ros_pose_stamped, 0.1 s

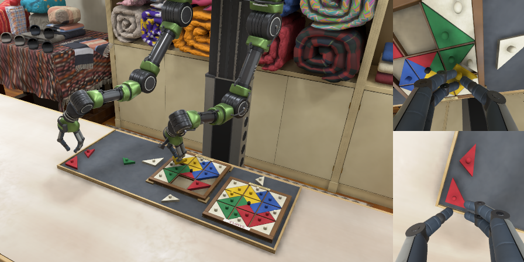R 700 -391 999, 1 0 -100, -42 91 0, 20, tips 0 -19 145, 12 18 146, -12 18 146. L 497 25 978, -22 7 -97, -31 -95 1, 2, tips 0 11 145, 12 -11 148, -12 -5 145. Base. Camera 1616 678 1809, -79 -40 -48, -46 89 3
right_pose: {position: {x: 0.7004, y: -0.3907, z: 0.9992}, orientation: {x: -0.214, y: 0.977, z: -0.001, w: 0.003}}
right_gripper: {position: 0.0197}
right_thumb: {thumb_x: 0.0000, thumb_y: -0.0188, thumb_z: 0.1454}
right_index: {index_x: 0.0115, index_y: 0.0183, index_z: 0.1464}
right_middle: {middle_x: -0.0115, middle_y: 0.0175, middle_z: 0.1462}
left_pose: {position: {x: 0.4967, y: 0.0254, z: 0.9779}, orientation: {x: -0.981, y: 0.155, z: 0.116, w: 0.016}}
left_gripper: {position: 0.0025}
left_thumb: {thumb_x: 0.0000, thumb_y: 0.0113, thumb_z: 0.1453}
left_index: {index_x: 0.0115, index_y: -0.0114, index_z: 0.1475}
left_middle: {middle_x: -0.0115, middle_y: -0.0050, middle_z: 0.1451}
base: {forward: 0.0000, left: 0.0000, turn_left: 0.000}

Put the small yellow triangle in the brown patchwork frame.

right_pose: {position: {x: 0.7007, y: -0.3907, z: 0.9990}, orientation: {x: -0.214, y: 0.977, z: -0.002, w: 0.003}}
right_index: {index_x: 0.0115, index_y: 0.0184, index_z: 0.1463}
right_middle: {middle_x: -0.0115, middle_y: 0.0176, middle_z: 0.1462}
left_pose: {position: {x: 0.4813, y: 0.0209, z: 0.9665}, orientation: {x: -0.981, y: 0.148, z: 0.129, w: 0.009}}
left_gripper: {position: 0.0000}
left_thumb: {thumb_x: 0.0000, thumb_y: 0.0074, thumb_z: 0.1437}
left_index: {index_x: 0.0115, index_y: -0.0047, index_z: 0.1450}
left_middle: {middle_x: -0.0115, middle_y: -0.0053, middle_z: 0.1449}
base: {forward: 0.0002, left: 0.0000, turn_left: 0.000}
